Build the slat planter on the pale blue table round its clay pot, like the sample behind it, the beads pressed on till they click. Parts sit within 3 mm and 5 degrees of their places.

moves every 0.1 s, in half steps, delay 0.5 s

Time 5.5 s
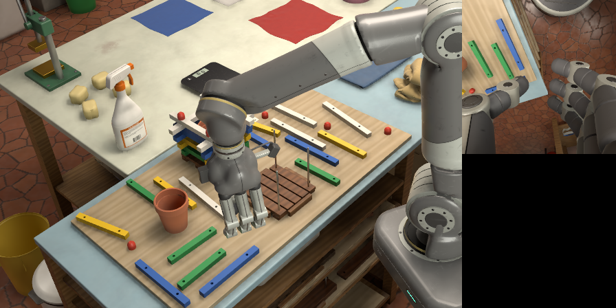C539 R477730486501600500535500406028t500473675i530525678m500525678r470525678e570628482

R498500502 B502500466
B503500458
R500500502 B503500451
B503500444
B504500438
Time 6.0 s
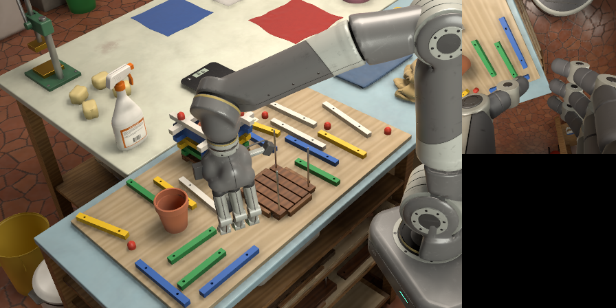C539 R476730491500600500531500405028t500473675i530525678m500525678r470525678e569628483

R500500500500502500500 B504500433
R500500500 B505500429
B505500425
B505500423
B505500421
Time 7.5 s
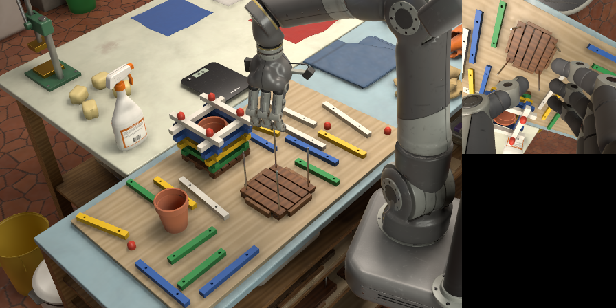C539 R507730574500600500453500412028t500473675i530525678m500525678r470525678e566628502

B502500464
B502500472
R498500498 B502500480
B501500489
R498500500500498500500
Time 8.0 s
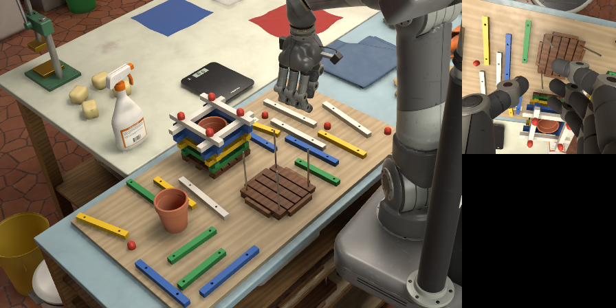C539 R526730589500600500435500424028t500473675i530525678m500525678r470525678e568628506

hold
hold
R488508488500506500500 B500500500
R474516472500516500500
R452526454500526500500
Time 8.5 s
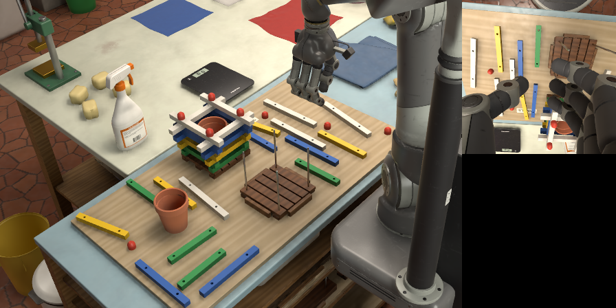C539 R532730593500600500430500428028t500473675i530525678m500525678r470525678e569628508

R434538436500536500500
R424546426500542500500
R422546422500544500500
R422546422500544500500
R422548424500544502500
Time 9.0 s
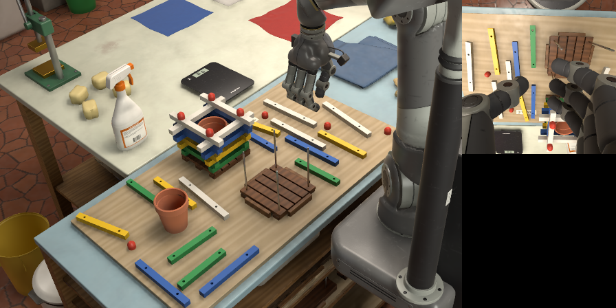C539 R526734587500600500423500437028t500473675i530525678m500525678r470525678e568627506

R424548424500544502500
R426548426500544502500
R426548428500542502500
R426548428500542502500
R426548428500542502500
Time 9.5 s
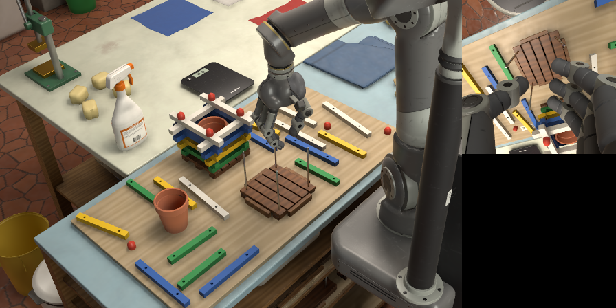C539 R504747566501600500404501474028t500473675i530525678m500525678r470525678e565628506

R426548428500542502500
R424552430500544502500
R424554428500544502500
R424556426500544502500
R426558428500546502500
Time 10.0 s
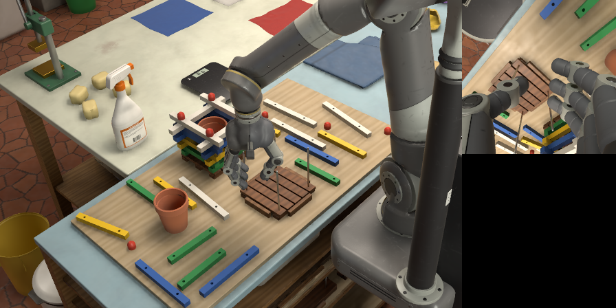C539 R484760545501600500401501515028t500473675i530525678m500525678r470525678e556630517

R428562432500544502500
R432564436500542502500e416544500
R450556452500530502500
R472542476500514504500
R490524492
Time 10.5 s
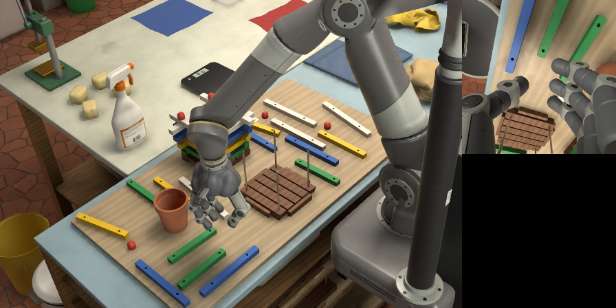C539 R465774526501600500414501551028t500473675i530525678m500525678r470525678e539636525

hold
hold
hold
R500500502
hold
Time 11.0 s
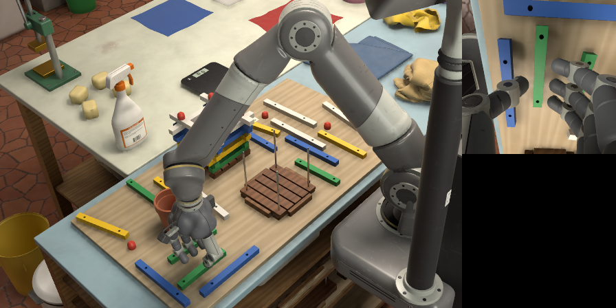C539 R452789512500600500431500572028t500473675i530525678m500525678r470525678e518648524

R500500502
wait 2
R500516502
R498534502
R498538500500500498500
R500530498
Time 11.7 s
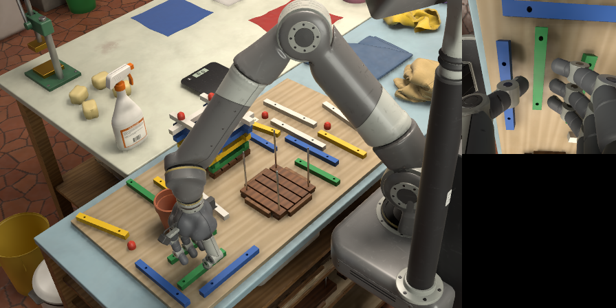C539 R452789513500600500430500572028t500473675i530525678m500525678r470525678e518648524

R502516500
R500506502
hold
hold
Rt500503500i500497500m500497500r500497500
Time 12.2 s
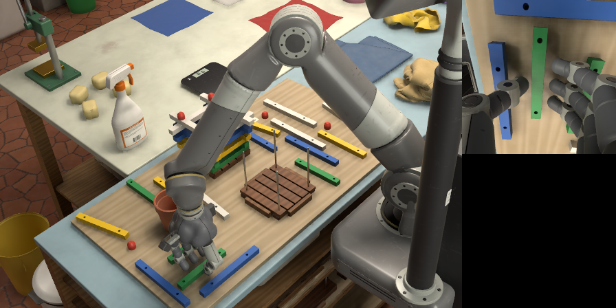C539 R452797513501600500431501572028t500473675i530525678m500525678r470525678e513652525

Rt500511500i500489500m500489500r500489500
Rt500505499i500498500m500498500r500498500
Rt500501500i500498500m500498500r500498500
Rt500499500i500495500m500495500r500495500
Ri500495500m500495500r500495500
Rt500499500i500495500m500495500r500495500
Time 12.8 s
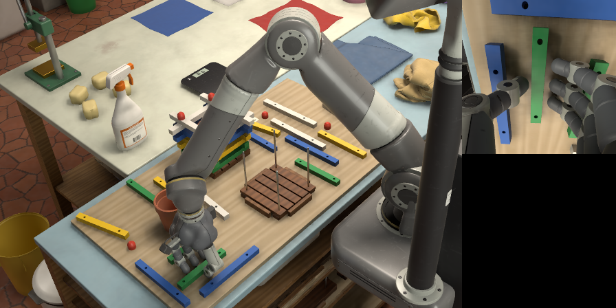C539 R452798513500600500431500572026t500475675i530523678m500523678r470523678e513652525

Rt500507498i500498499m500498499r500498499
Rt500517493i500494497m500494497r500494497
Rt500525489i500490495m500490495r500490495
Ri500489495m500489495r500489495
Ri500488495m500488495r500488495
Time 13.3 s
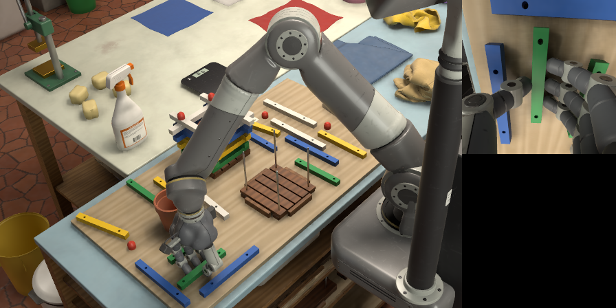C539 R452798513500600500431500572016t500477676i530516678m500516678r470516678e513652525

hold
hold
hold
hold
R502500498
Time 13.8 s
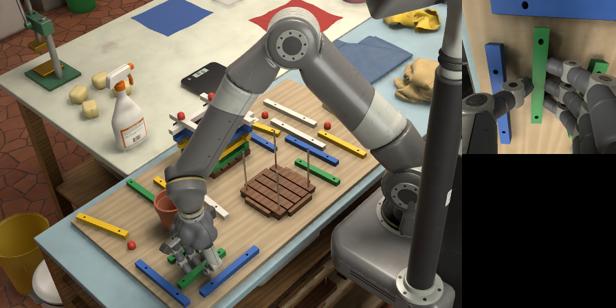C539 R452798513500600500431500572012t500481674i530516678m500516678r470516678e513652525

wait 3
R500480500
R500456500
R508424506
R518402516500500502500
R534396532
R550404548502500500500
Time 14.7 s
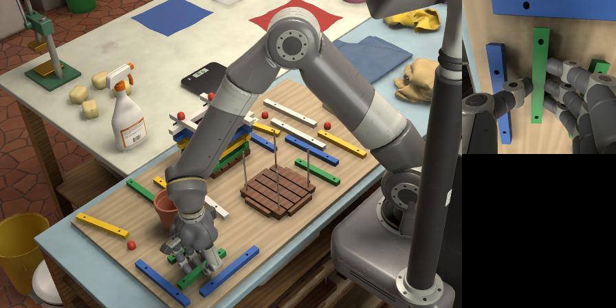C539 R452798513500600500431500572012t500481674i530516678m500516678r470516678e513652525

R564420560
R574434568
R582446576500500500500
R586456580
R586466580502500500500
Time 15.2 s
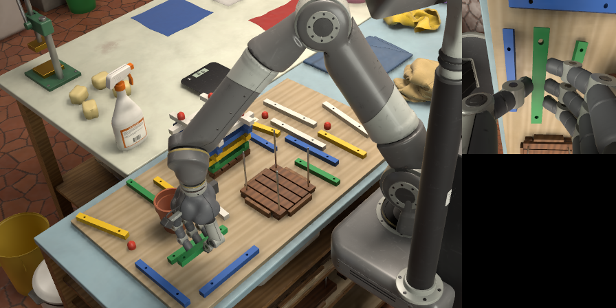C539 R457774518499600501431498572012t500481674i530516678m500516678r470516678e535637521

R588474582
R590482584
R590486584502500498500
R586492582502500500500
R580500574
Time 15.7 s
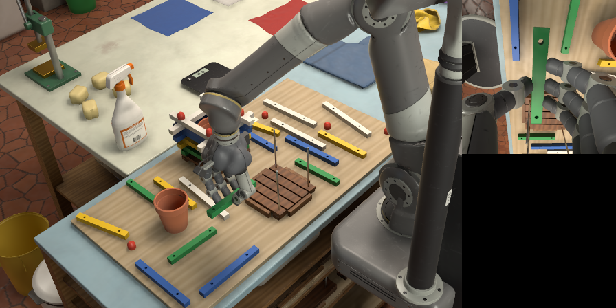C539 R479757538497600502431497572012t500481674i530516678m500516678r470516678e557629511

R560506556
R538510536
R516506516
R504502504
hold
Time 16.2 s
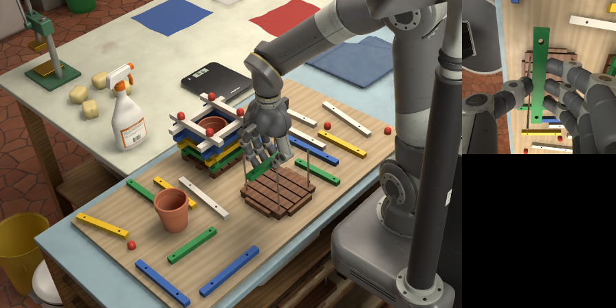C539 R503753561496600502431496572012t500481674i530516678m500516678r470516678e566628506

hold
R508500494
R516502490
R516504490
R512506492
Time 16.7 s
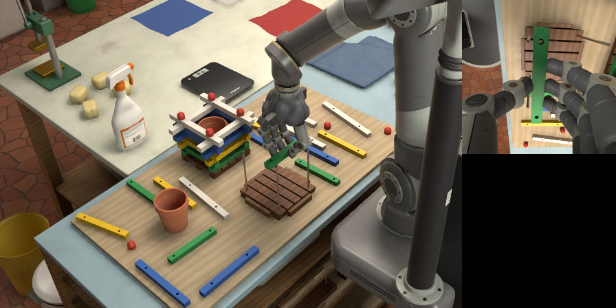C539 R510755568497600503431496572012t500481674i530516678m500516678r470516678e566628507

R506508496
R502508500
R500516500
R500528500
R500550500
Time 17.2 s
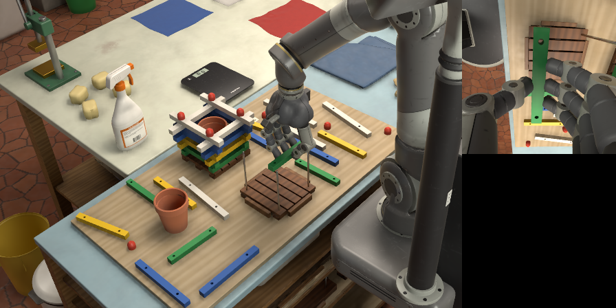C539 R513756566497600503431496572012t500481674i530516678m500516678r470516678e567628504

R500568500
R500578500
R500582500
R500582498
R500578500e468524570
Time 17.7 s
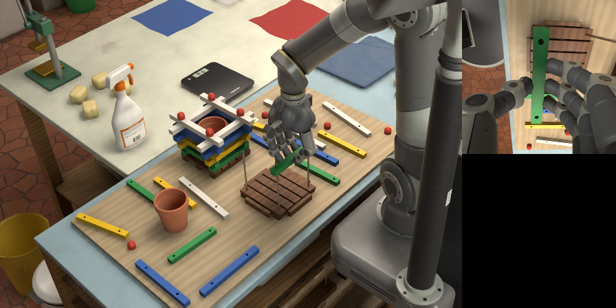C539 R513761566497600503431496572012t500481674i530516678m500516678r470516678e565628510

R502562500
R502542500t500516494i500491497m500491497r500491497
R500520498t500505498i500497499m500497499r500497499
Rt500499500i500501500m500501500r500501500
Rt500498500i500502500m500502500r500502500
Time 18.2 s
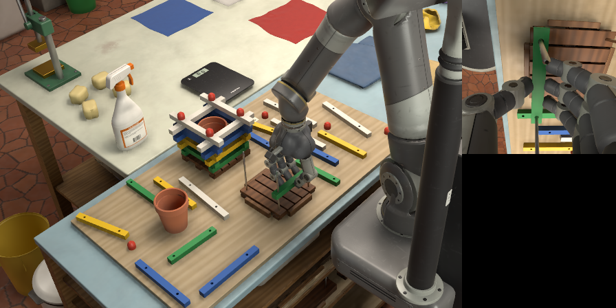C539 R513784566497600502431496572012t500481674i530516678m500516678r470516677e555633529

Rt500497500i500503500m500503500r500503500
hold
hold
Ri500503500m500503500r500503500
Rt500499501
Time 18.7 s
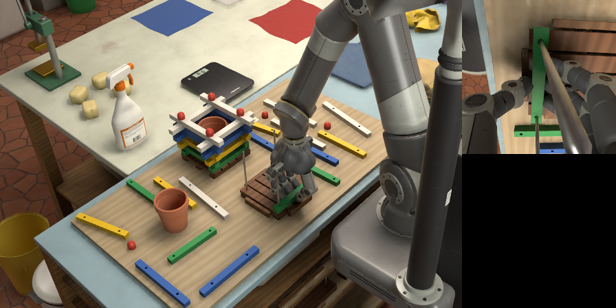C539 R513792566497600503431496572015t500479675i530518678m500518678r470518678e552636534

Rt500499501
Rt500499501
Rt500499500i500501500m500501500r500501500
hold
R500496500
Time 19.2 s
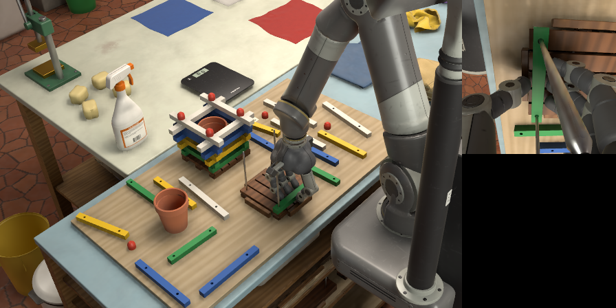C539 R513792566497600503431496572023t500476675i530522678m500522678r470522678e552636534

R500480500
R500458500
R500424500500500502500
R498396498502500502500
R488384492504502504500
R470386484506502506500
R444404472506502506500
R420428460504502504500
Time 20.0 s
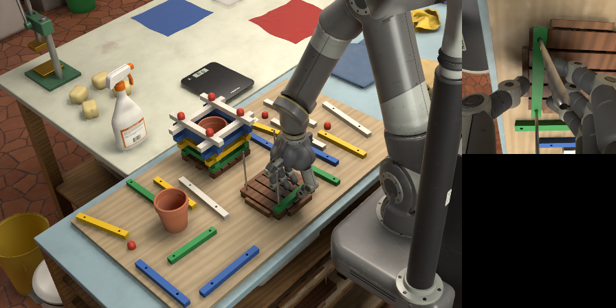C539 R513785566497600503431496572025t500475676i530523678m500523678r470523678e558632525

R402464454504502504500
R392496450506502506500
R392522446506502508500
R394540448508502508500
R398554450508500508500
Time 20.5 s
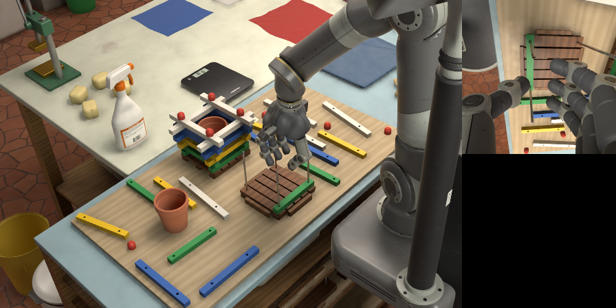C539 R506757562492599508432488572025t500475676i530523678m500523678r470523678e567627502

R402562450506500508500
R406568452506502508500
R410576456508502508500
R418582460508500508500
R432582464506500508500
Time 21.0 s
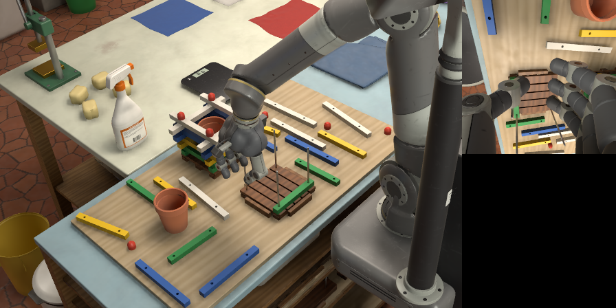C539 R475759547487598516435480573025t500475676i530523678m500523678r470523678e555630513

R456568476504500506500
R478548488
R492524496
hold
hold
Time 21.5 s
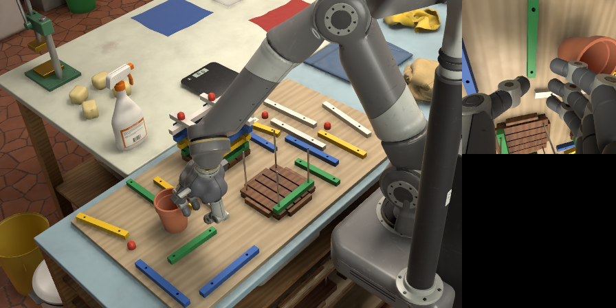C539 R452777536483596521437473572025t500475676i530523678m500523678r470523678e532638521

hold
R502518502
R502534502
R500536500
R500528500
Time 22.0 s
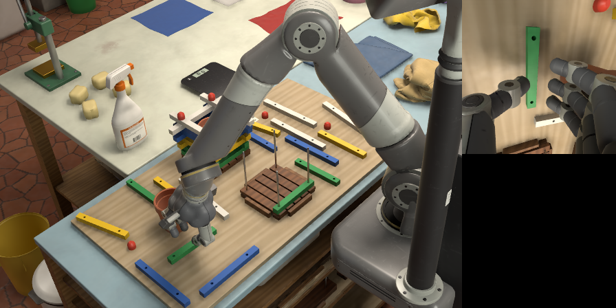C539 R446788532480595523437470572025t500475676i530523678m500523678r470523678e521645520

R502518500
R500508500
R502504496492502492500
R506506494482502484500
R508506494476500480500t500499501
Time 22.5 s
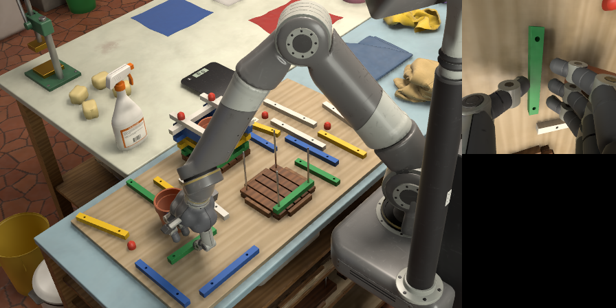C539 R446794532480595523437470572025t500475676i530523678m500523678r470523678e516648520

R508506492474500480500
R508504488478500484500e502530564
R508504490484500488500t500498501
R504502496490500492500
R500500500
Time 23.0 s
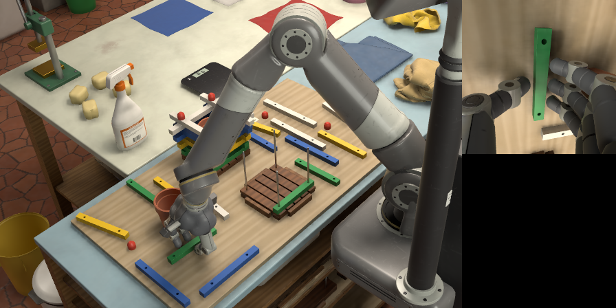C539 R447797531488598515436481575024t500476675i530523678m500523678r470523678e516651530

R498500504
Rt500500499
hold
Rt500506500i500496500m500496500r500496500
R500500500t500506500i500495500m500495500r500495500
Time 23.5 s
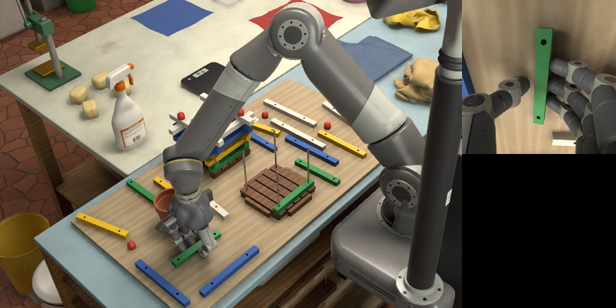C539 R449797529500600500435500576026t500474676i530523678m500523678r470523678e516657540

Ri500495500m500495500r500495500
Rt500505500i500495500m500495500r500495500
Rt500501500i500495500m500495500r500495500
Rt500504498i500498499m500498499r500498499
Rt500514494i500494497m500494497r500494497
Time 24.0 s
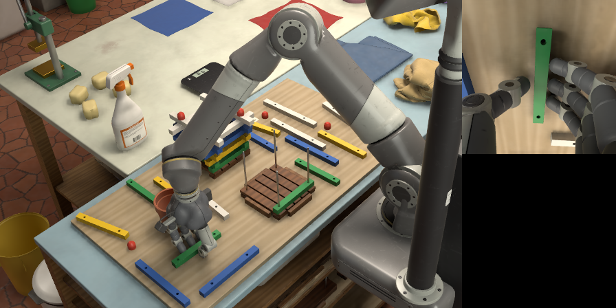C539 R448798529500600500435500576019t500478676i530520678m500520678r470520678e516657540

Rt500523490i500490496m500490496r500490496
Rt500524488i500488495m500488495r500488495
Rt500523489
hold
Ri500487495m500487495r500487495
Rt500522490
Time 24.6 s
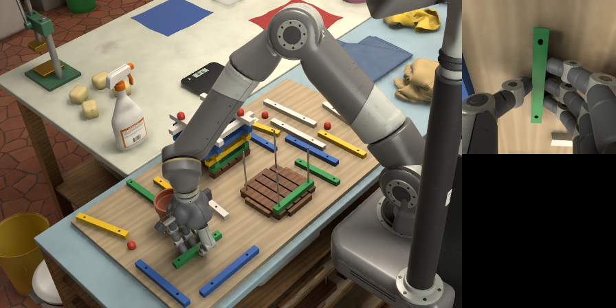C539 R448798529500600500435500576013t500481675i530517678m500517678r470517678e516657540

R500496500
R500482500
R502462502
R504430506500498500500
R510404514502498500500
R522396532502498502500
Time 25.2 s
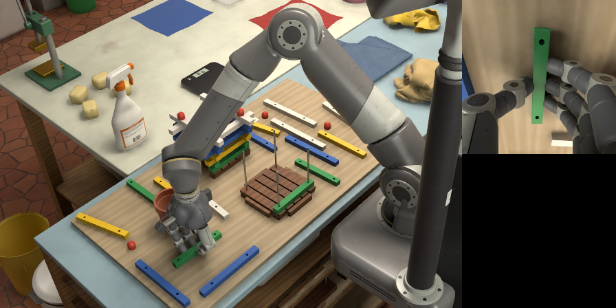C539 R448797529500600500435500576012t500482675i530517678m500517678r470517678e516657540

R534402548
R546414564500498500500
R552426576
R558438584500498500500
R562450588502498500500e560478492
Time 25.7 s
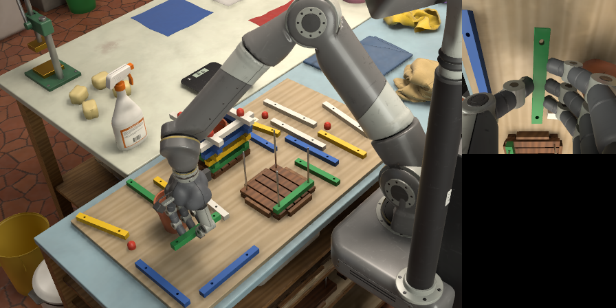C539 R451777533499600501434498575012t500482675i530517678m500517678r470517678e529646536

R564462592502498500500
R566470594
R566476596502498500500
R566484596
R566496592500498500500
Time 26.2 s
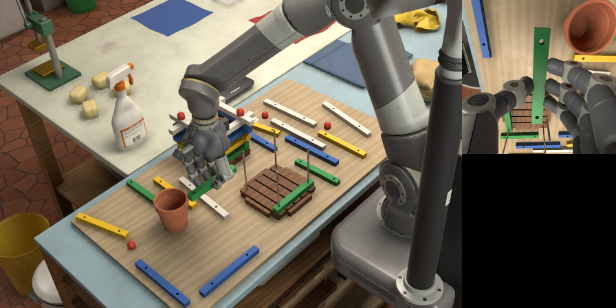C539 R465757554497600502433497574012t500482675i530517678m500517678r470517678e549636532

R560506586
R542514564
R522520534502500498500
R510514512
R502504502502500500500
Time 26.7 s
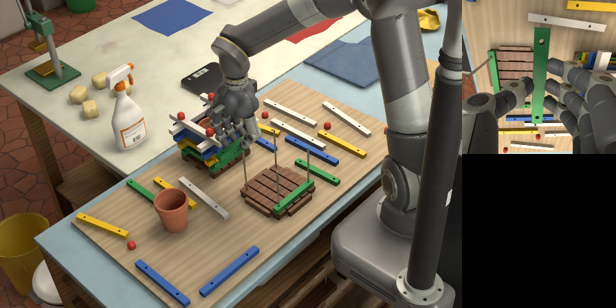C539 R484752581496600503431496572012t500482675i530517678m500517678r470517678e558634532

hold
hold
R506502492
R512502486
R514502486
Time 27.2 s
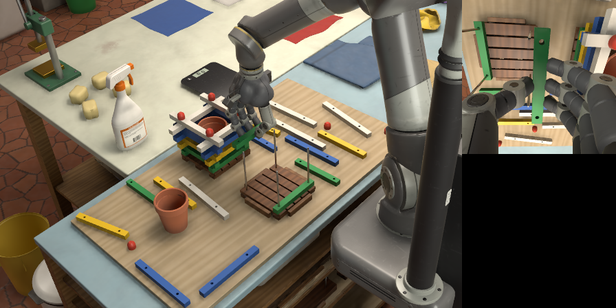C539 R490755590497600503431495572012t500482675i530517678m500517678r470517678e560635536

R510504488
R504508494
R502510498
R500516500
R500522500
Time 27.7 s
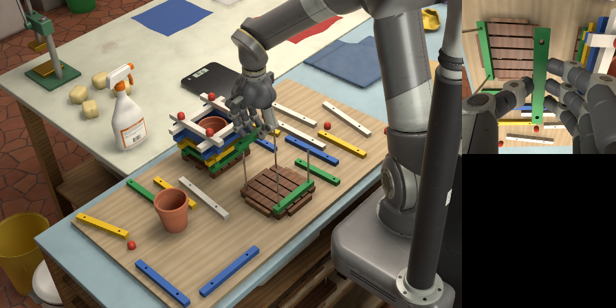C539 R492755588497600504431495572012t500482675i530517678m500517678r470517678e560634534

R500542500e496512530
R500564500
R500578502
R500582500
R500582498
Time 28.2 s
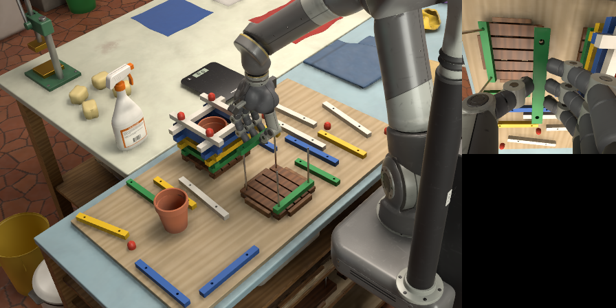C539 R493759587497600503431495572012t500482675i530517678m500517678r470517678e560635535

R500580500
R500564500
R500544498t500516493i500490496m500490496r500490496
R502520498t500506498i500497499m500497499r500497499
Rt500499500i500501500m500501500r500501500
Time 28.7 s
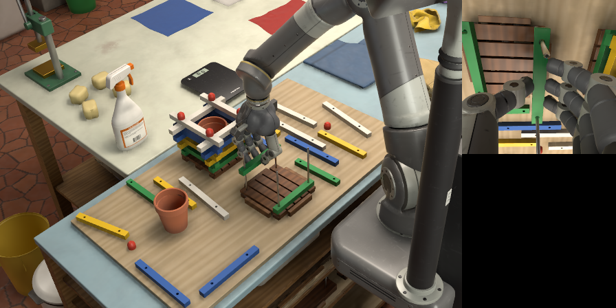C539 R493778587497600503431496572012t500482675i530517678m500517678r470517678e556640546

Rt500498500i500502500m500502500r500502500
Rt500497500i500503500m500503500r500503500
Ri500503500m500503500r500503500
Rt500498500
Rt500498500i500502500m500502500r500502500
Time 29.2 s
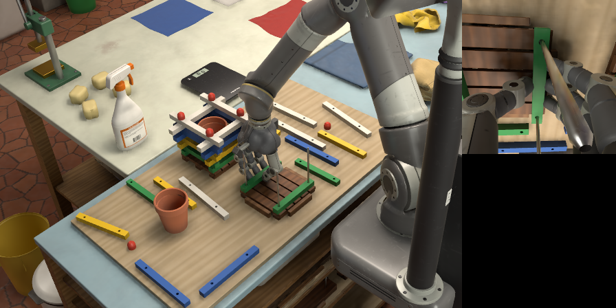C539 R493791587497600503431495572014t500480675i530518678m500518678r470518678e550646554

Rt500498500
Rt500498500i500501500m500501500r500501500
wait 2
R500484500
R500462500500502500500t500498500i500502500m500502500r500502500
R500428500500508500500
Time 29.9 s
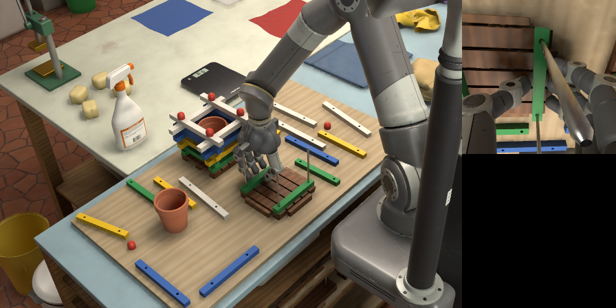C539 R493791587497600503431495572023t500476675i530522678m500522678r470522678e550646554

R496402500500516500500e532464448
R486390500498528500500
R472390500498542498500
R444402500498548498500
R418422498498548498500
R398454498498548498500
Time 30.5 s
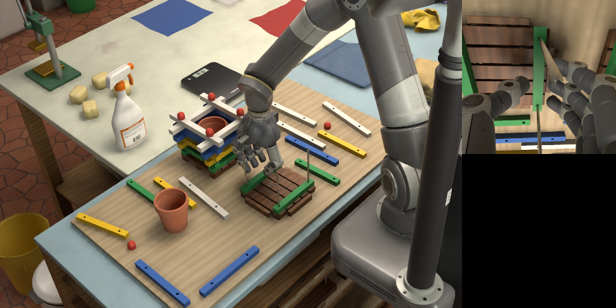C539 R493779588497600504434495575027t500474676i530524678m500524678r470524678e556640545

R386484498498548500500
R382512498498550500500
R384528498498550500500
R386540498500548502500
R390548498500546502500
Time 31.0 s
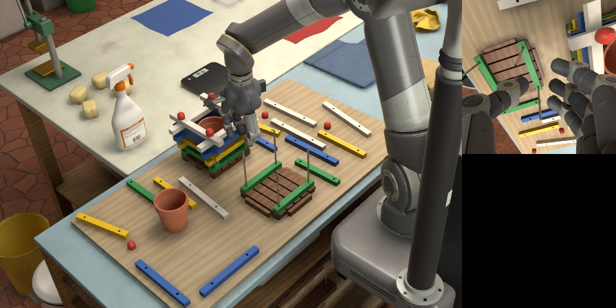C539 R478753587499600504469496595028t500474676i530524678m500524678r470524678e550638539

R394556498500546502500e414572524
R398562498500548502500
R402568500500548502500
R406572498500548504500
R414576498502546504500
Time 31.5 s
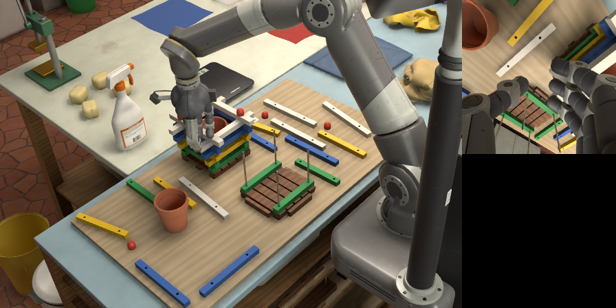C539 R446759586501600501517498599028t500474676i530524678m500524678r470524678e526654547

R426576500502542502500
R450562500500526502500
R476544502500510504500
R494520504
R498504502502500502500
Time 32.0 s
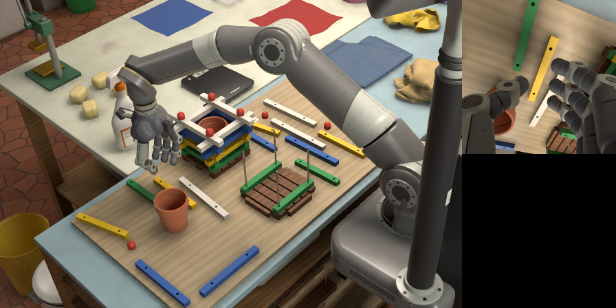C539 R421775585501600500555500583028t500474676i530524678m500524678r470524678e506673550

hold
hold
hold
hold
R502518502
